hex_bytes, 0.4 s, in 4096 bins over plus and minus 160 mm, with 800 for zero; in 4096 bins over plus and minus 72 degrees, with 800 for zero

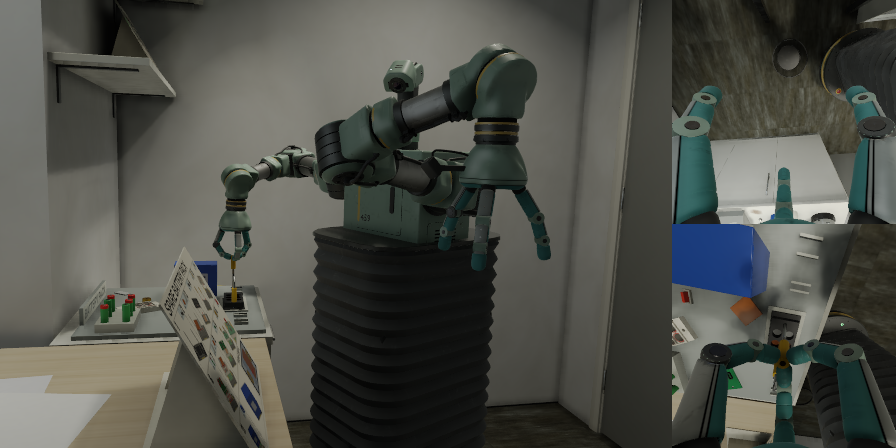R -292 335 1626, -4 100 0, 99 4 -14, 9, tips 0 -13 132, 10 6 131, -11 7 131. L 220 136 780, 0 100 0, -60 0 80, 142, tips 0 82 147, 71 -41 147, -71 -41 147. Base. Camera 470, 0 13 99, 100 -3 0

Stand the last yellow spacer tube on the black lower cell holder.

7FE80787D800800800FFF800800800800800800800800800800800800800800800000800800800800800800800800800800800800
